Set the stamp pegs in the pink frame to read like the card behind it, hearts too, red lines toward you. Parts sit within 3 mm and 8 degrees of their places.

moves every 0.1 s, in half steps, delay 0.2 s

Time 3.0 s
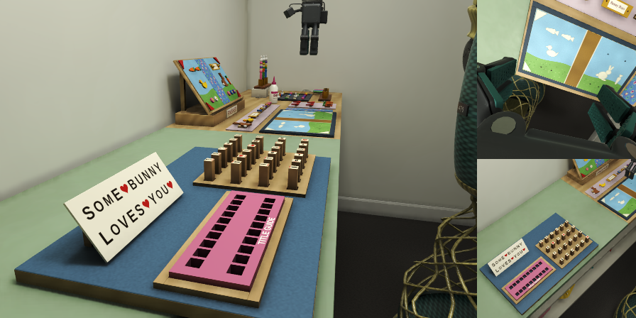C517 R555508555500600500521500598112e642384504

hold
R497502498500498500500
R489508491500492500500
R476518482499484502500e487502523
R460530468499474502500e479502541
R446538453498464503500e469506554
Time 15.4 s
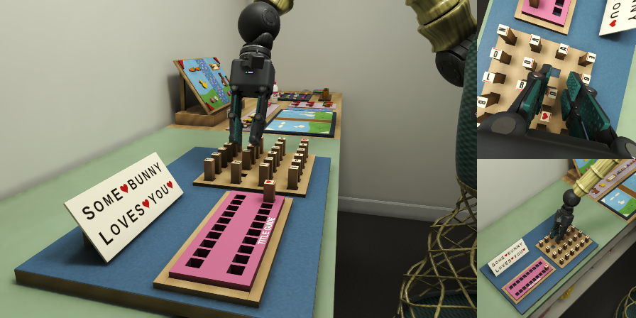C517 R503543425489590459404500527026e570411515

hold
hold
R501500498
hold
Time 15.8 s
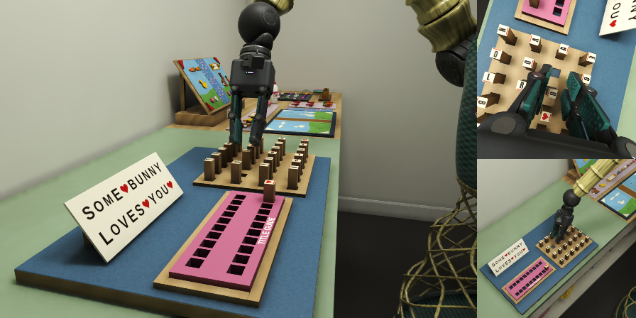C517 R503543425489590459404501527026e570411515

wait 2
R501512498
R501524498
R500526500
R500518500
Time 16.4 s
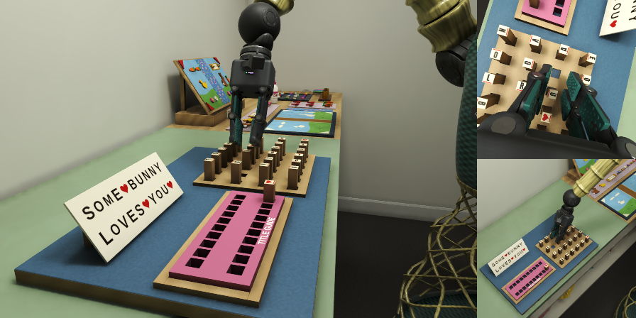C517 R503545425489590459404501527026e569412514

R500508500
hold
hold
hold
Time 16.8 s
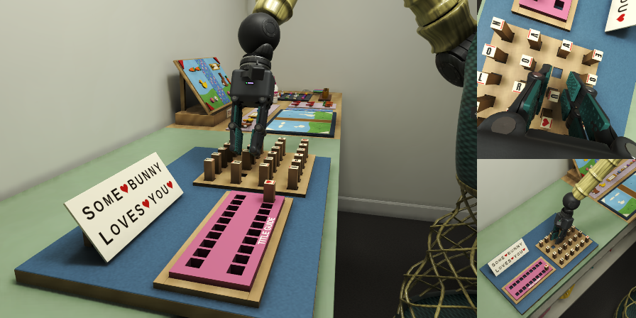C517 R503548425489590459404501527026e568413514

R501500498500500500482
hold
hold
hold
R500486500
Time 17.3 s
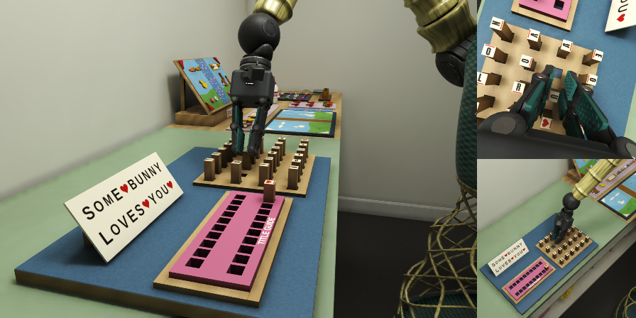C517 R503548425489590459404501527015e568413514

R501460498
R506434478
R510416446
R513424413502500501500
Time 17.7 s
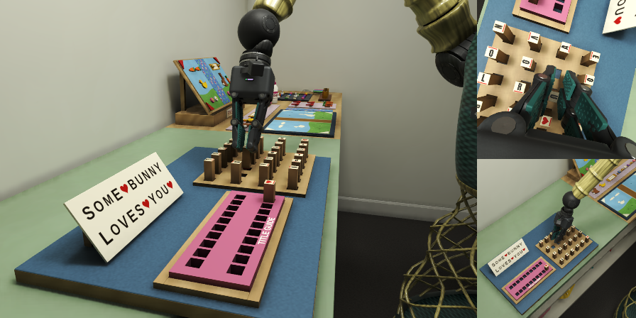C517 R503543424489590458404501527015e571410514

R513446388
R515474375
R517492372
R517506376499500502500e506516400
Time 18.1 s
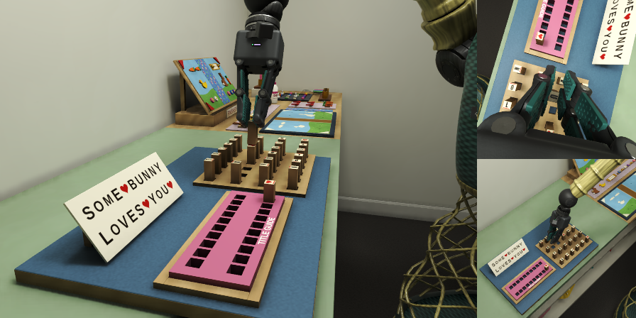C517 R506529404488591459404500527015e577406497

R516516387e506520404
R511526416e499522428
R505530455
R502524485
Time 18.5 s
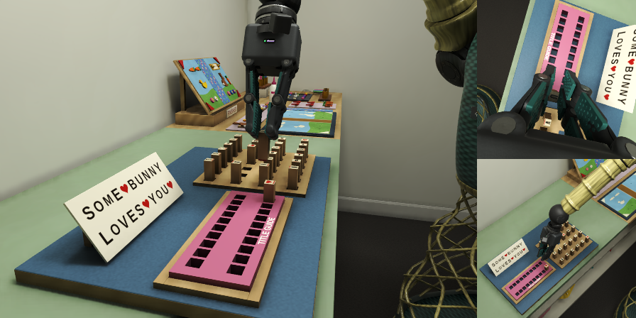C517 R509531379488591460404500527015e578410477

R501512498
R500502500499500502500
hold
hold
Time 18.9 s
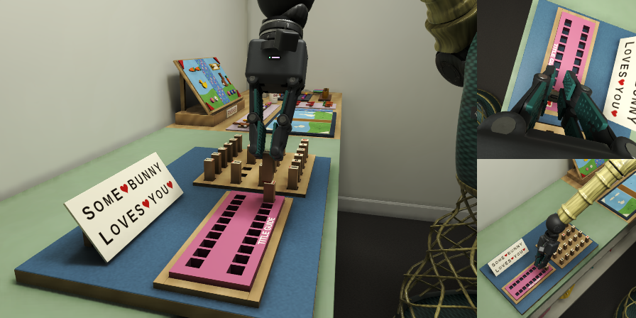C517 R509535375488590459404500527015e577412475

hold
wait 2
R501500503
hold
R499500502
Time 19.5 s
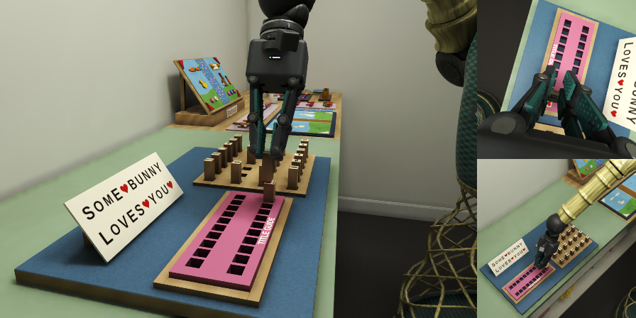C517 R509535375487590459404499527015e577412475

hold
hold
hold
R501518498498500496500
R501536498498498492500
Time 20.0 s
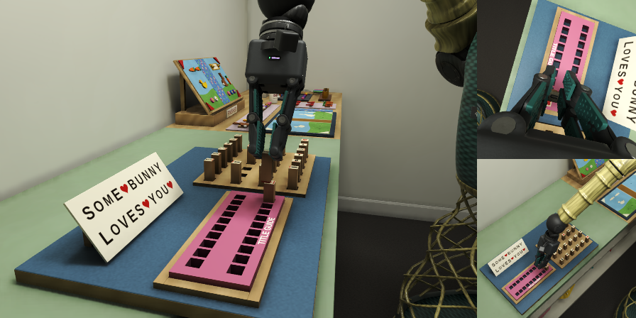C517 R509535375487590459404499527015e577412475

R498544499
R499542502
R502532501
R500526500
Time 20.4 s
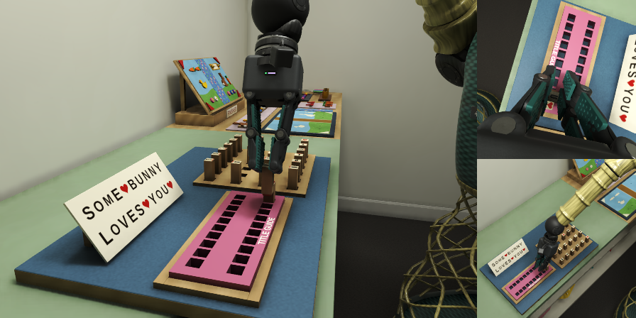C517 R509543375491590458404503527015e571417475

R500526500
R501530498
R503528499
R501522498
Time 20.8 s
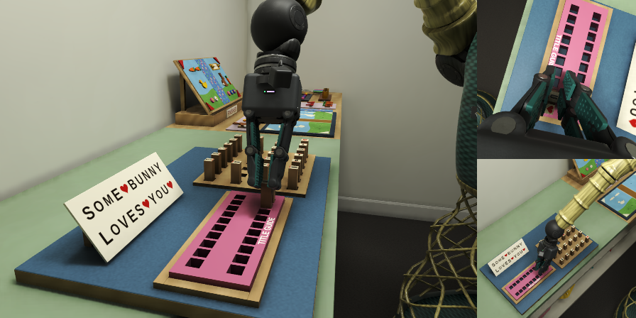C517 R509548375491590458404503527015e569419474

R502510501
R502504501
R502502501
hold
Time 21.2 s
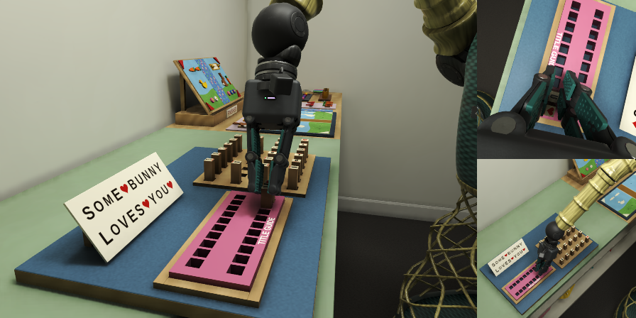C517 R509549375490590458404502527015e569420474

hold
R502502501501500498511
hold
hold
hold
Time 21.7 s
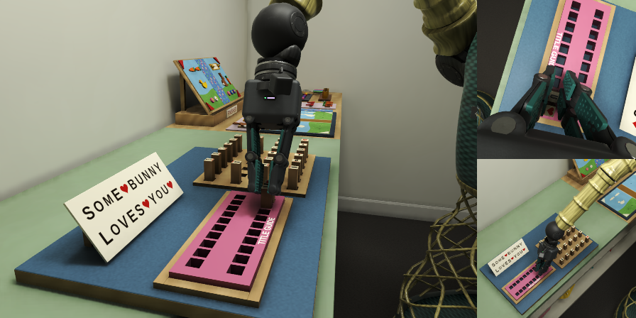C517 R509549375491590458404503527020e569420474

R500484500
R499460502
R492436518
R478418543499502502500
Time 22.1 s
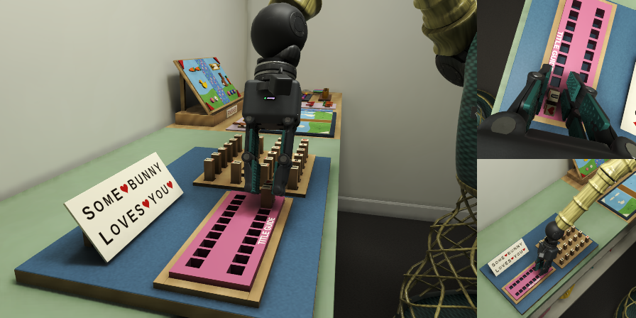C517 R509547375491590458404503527026e570418475

R463430573
R451460599
R444496611502498501500
R443520613
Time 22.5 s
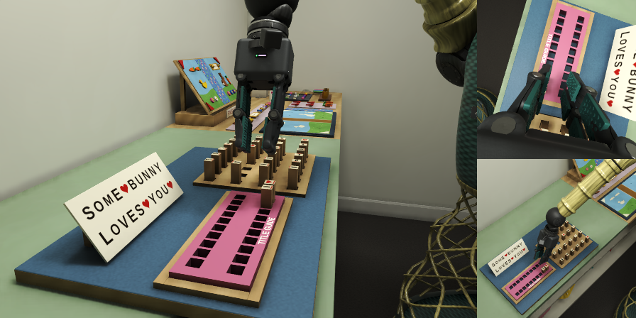C517 R504532387490590458404502528026e572412490

R449534602502500501500
R454544593
R464542572
R477536544
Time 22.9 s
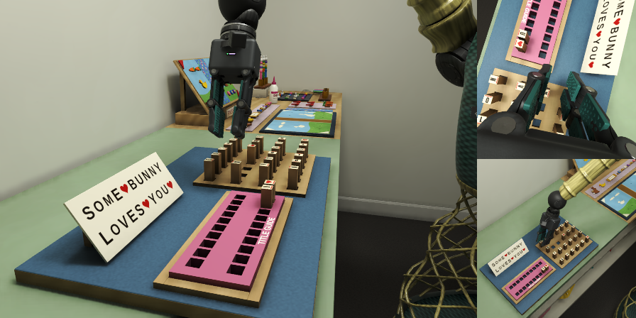C517 R492537410490590458404501527026e565416506

R491522520
R497508505
hold
hold
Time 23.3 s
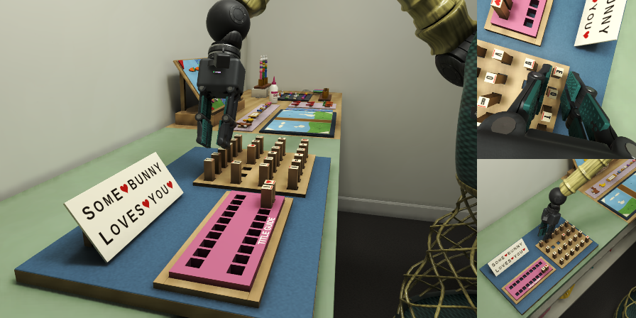C517 R488543419490590459404501527026e562419511

R501514498501500503500
R501526498
R501526498
R500518500
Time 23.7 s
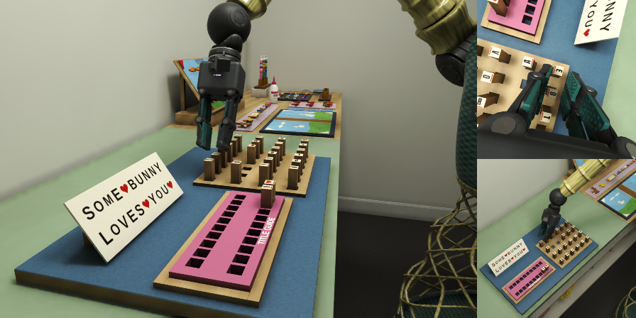C517 R488546419489590459404500527026e561420509

R500508500
hold
hold
hold
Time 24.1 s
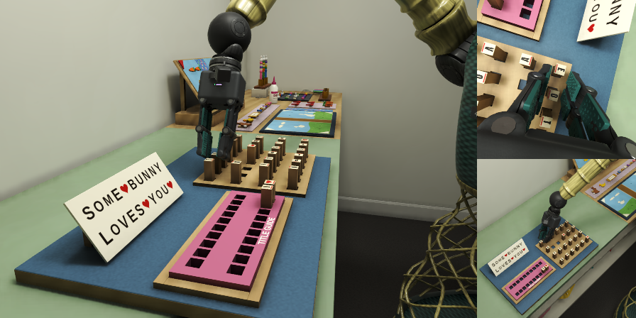C517 R488549419488590459404500527026e560421509

R502500501500500500482
hold
hold
hold
R501488498
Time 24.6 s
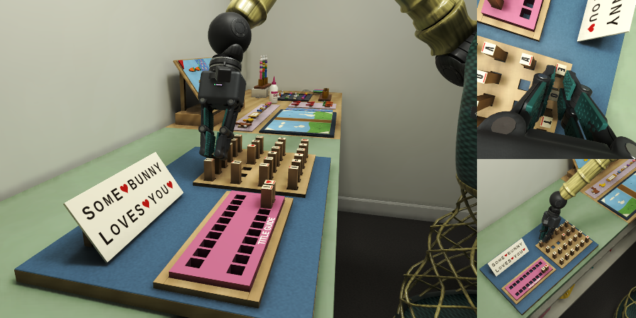C517 R488549419488590459404500527015e560421509

R501466498e517482498
R506442485e528470491
R516422463
R526424439
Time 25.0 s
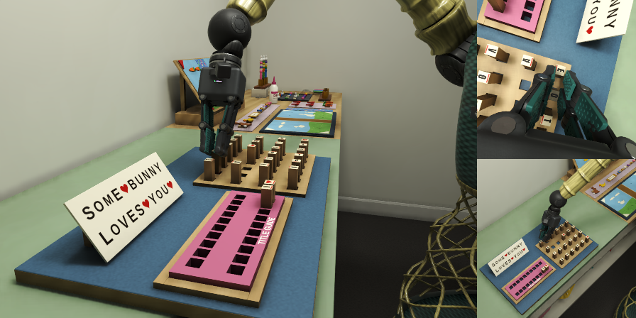C517 R488544419488590459404500527015e564417509

R536438417
R542458402
R544474394
R545490392498500499500
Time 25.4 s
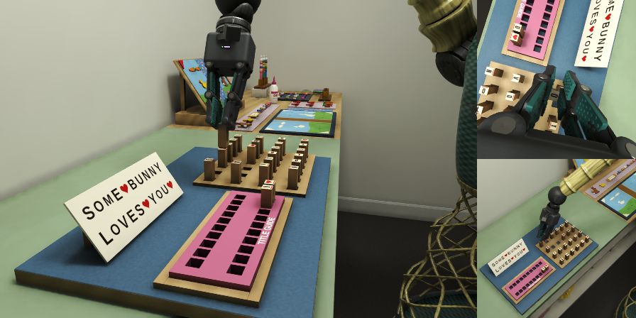C517 R494529404488591459404500527015e572410497

R545504392
R542516402498500499500
R537526415
R525532440
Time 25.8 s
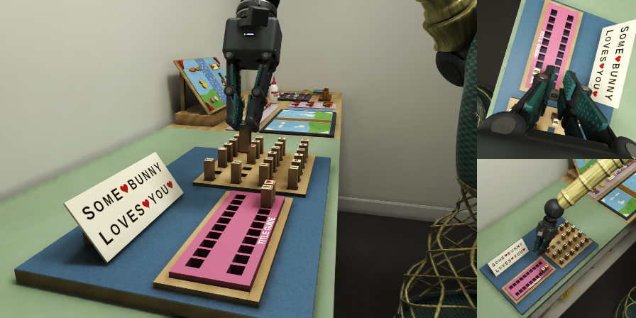C517 R504529378489591459404501527015e576411480

R510532474
R503524495
hold
hold
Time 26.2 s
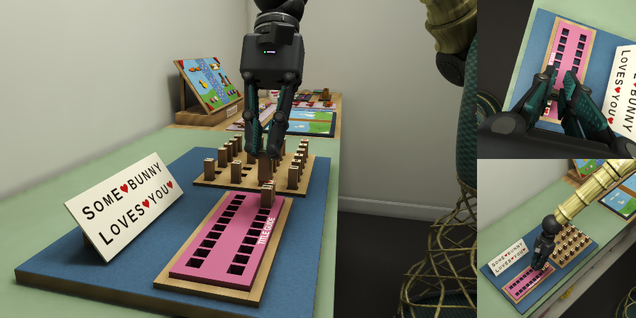C517 R508534370489590459404501527015e575415473

hold
R500500500
hold
hold
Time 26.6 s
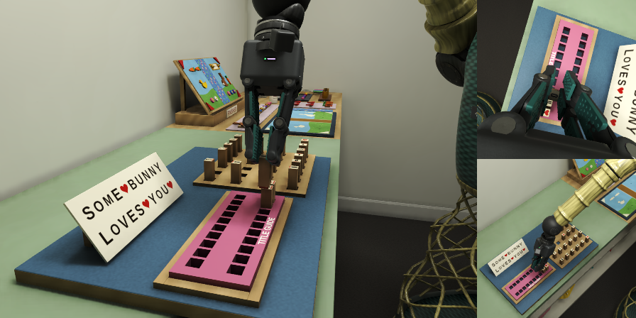C517 R508535370489590458404501527015e575415473

hold
R502518501
R502536501501500498500
R501544498
R498542499
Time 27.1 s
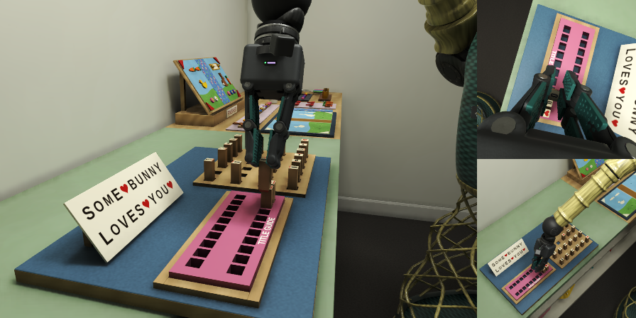C517 R508540370490591459404501527015e573416472

R500534500
R500526500
R502526501
R502530501
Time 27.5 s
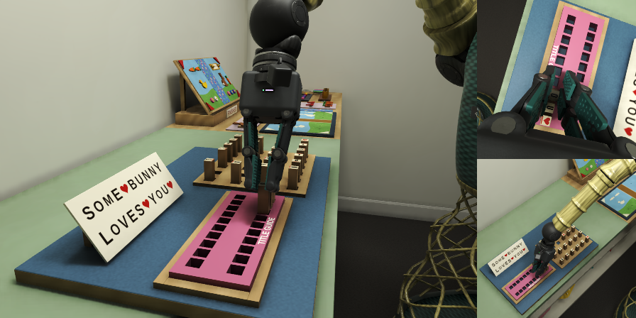C517 R508546370490591459404501527015e570420470

R500528500
R501520498
R501512498
R501504498
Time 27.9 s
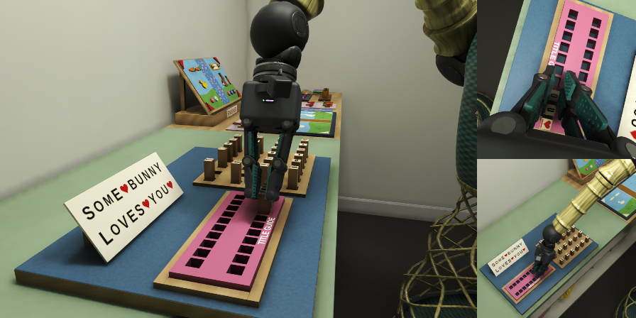C517 R508549370489590459404501527015e569421469

R501502498
hold
hold
R501502498498500499511
hold
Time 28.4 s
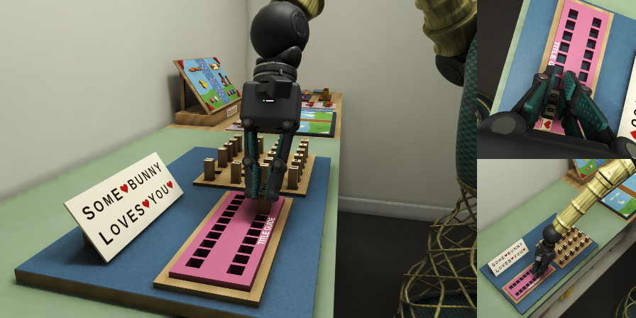C517 R508549370489591459404501527015e570421469

hold
hold
R501484503500498500500
R502460508500496500500
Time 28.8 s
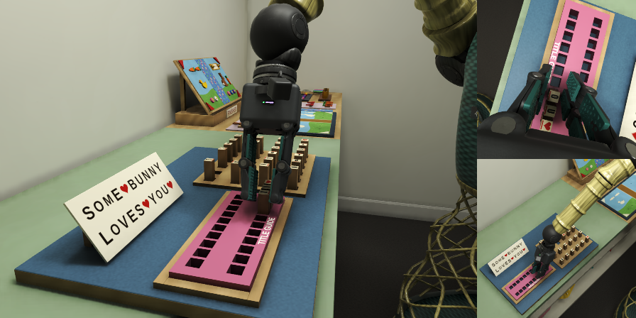C517 R508549370490590458404502527026e569422470

R512440527500482500500e507472552
R526436559500460500500
R537448585500444500500
R540468601500434500500
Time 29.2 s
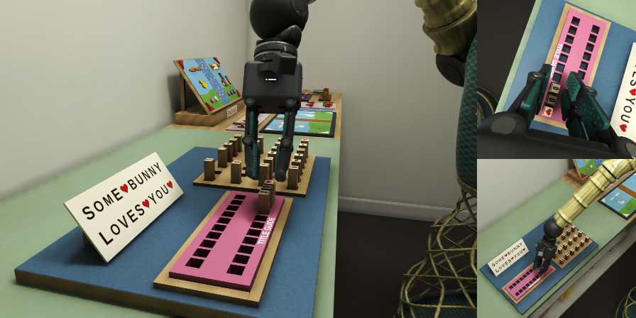C517 R511539376496590457401501512026e569417482

R545486604501430498500
R545498604501430498500
R546506606498430499500
R546510606500430500500
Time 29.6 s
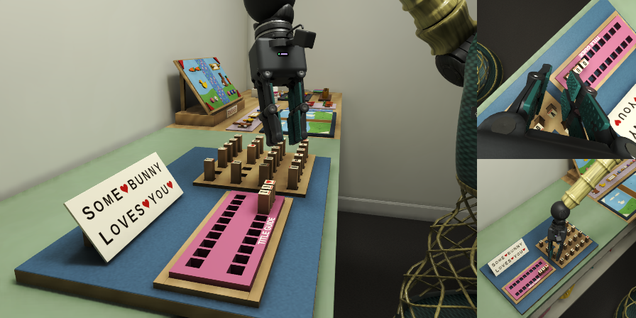C517 R520534398516590460407500464026e561420511

R545516608501430498500
R544520605501428498500
R540524603500432500500
R537528597502438501500
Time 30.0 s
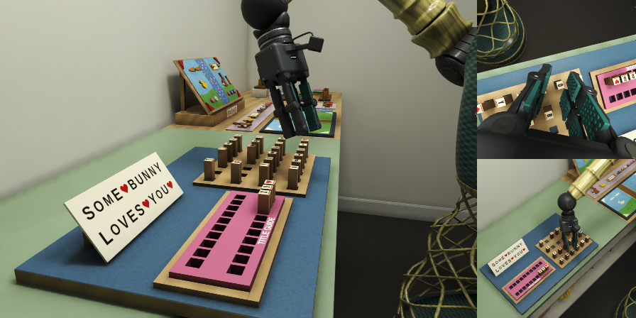C517 R530537421533590472437499422026e556429533

R532528578503450499500
R520526550503466499500
R510520527501480498500
R505508512
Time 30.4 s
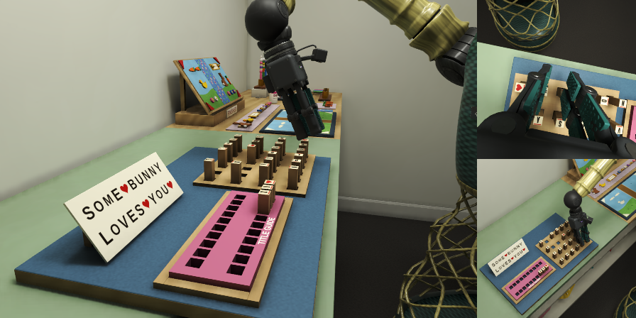C517 R536542438540591486469499405026e555434543

hold
R501500498502500501500
hold
R500506500
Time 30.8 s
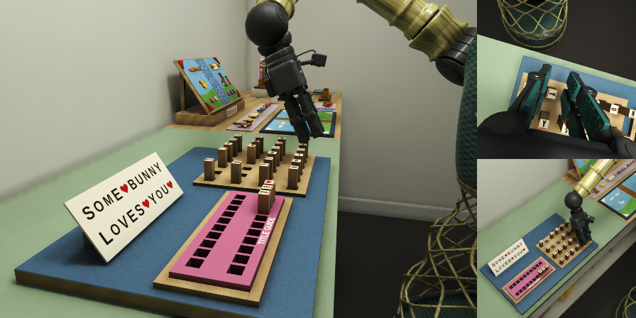C517 R537543439541590488472499404026e555435544

R501518503
R501526503
R500522500
R500514500
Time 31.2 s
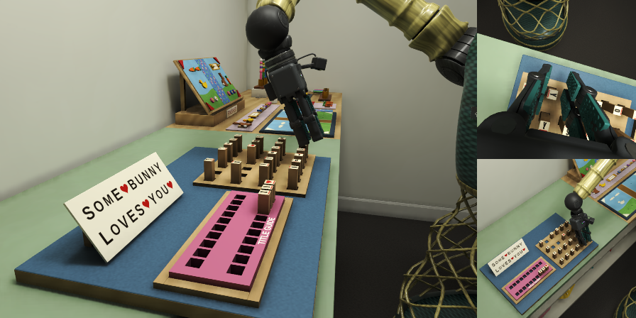C517 R537547439541591488472500404026e554436543

hold
hold
hold
R501498498501500498482
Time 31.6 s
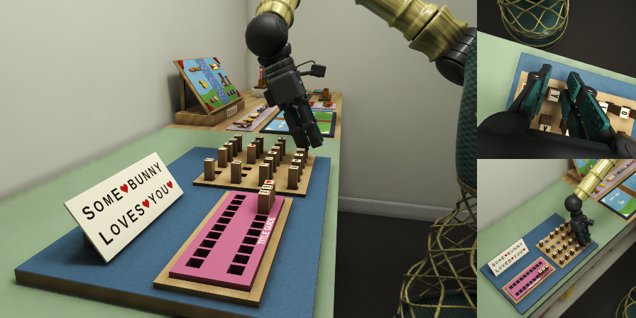C517 R537549439541591488472500404026e553436543

hold
hold
R500500500
hold
hold
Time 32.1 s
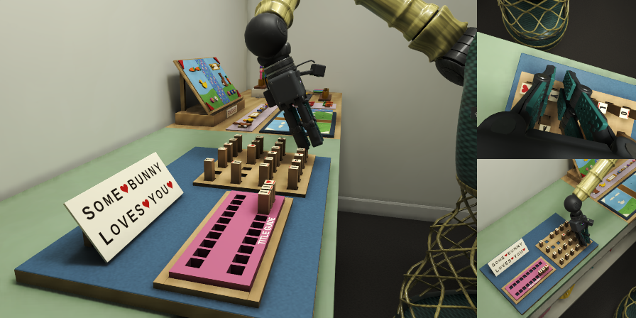C517 R537548439541590488472500404015e553437543

R501486498
R499460497
R494432483499510502500
R486412460500524500500
R477414434501538498500
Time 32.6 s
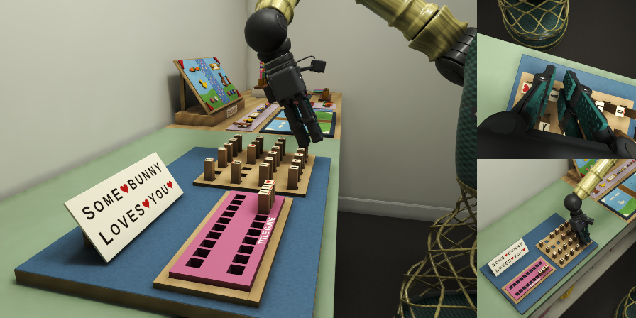C517 R536543439541590488471500404015e555433543

R470432412501550498500
R463456399500558500500
R459474394499564502500
R458488391499566502500
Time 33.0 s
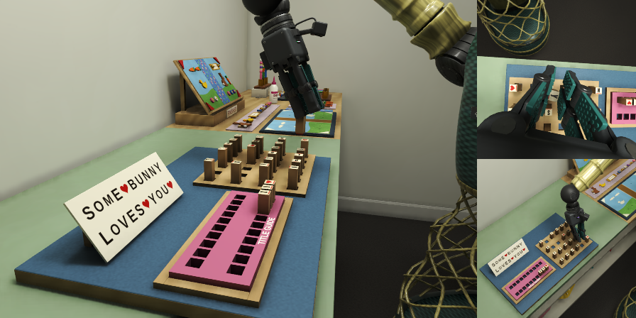C517 R531526423536590476443501418015e560424533

R456496390499566502500
R455504392499566502500
R456512395499566502500
R456518395499566502500
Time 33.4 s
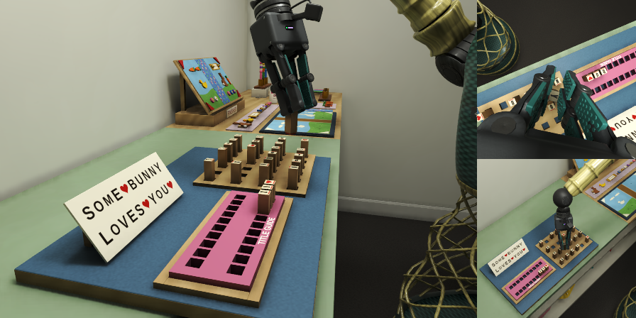C517 R521524400521590463412502453015e563418513

R456522395499566502500
R459526401499562502500
R463532410499556502500
R470536432499544502500
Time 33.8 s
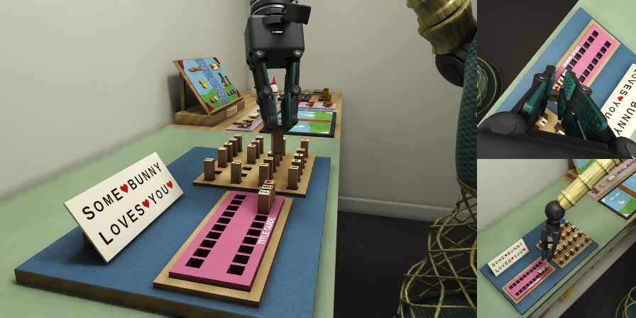C517 R512528378502591458400502500015e570415485

R482536462501526503500
R492526486501512503500
R499512497500504500500
R500504500
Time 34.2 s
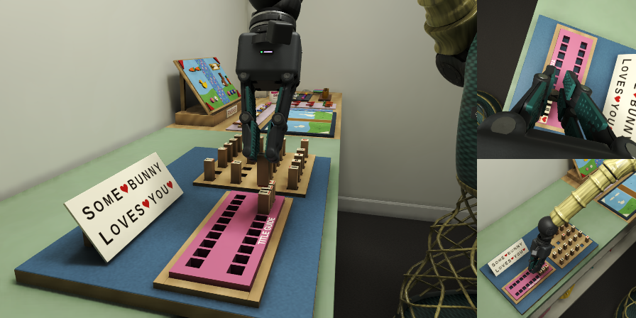C517 R506535365490591459404501526015e574417469

hold
hold
hold
R501516498499500502500
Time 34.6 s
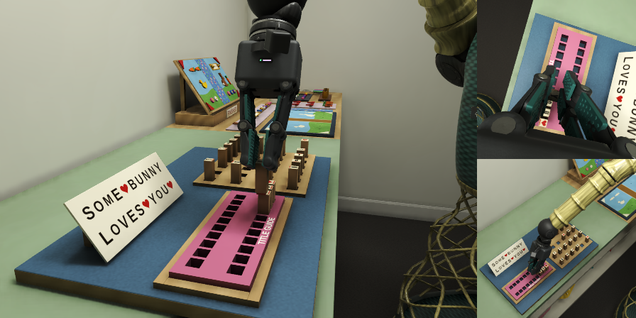C517 R506535365490591459404502527015e574418469

R501534498
R501544498
R500540500
R502532501501500503500
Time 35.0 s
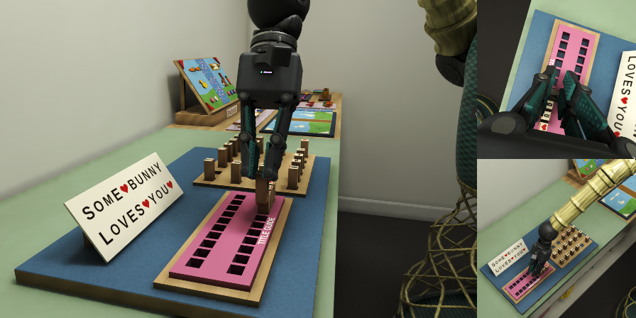C517 R506542365489590459404501527015e572420467

R500526500
R500526500
R500530500
R500530500
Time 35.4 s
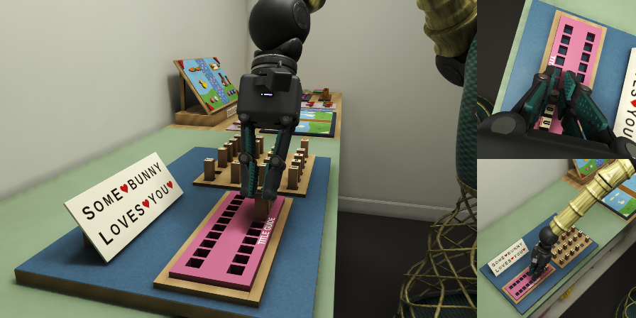C517 R506547365488590459404500527015e570422466

R500522500
R500512500
R500504500
R500502500
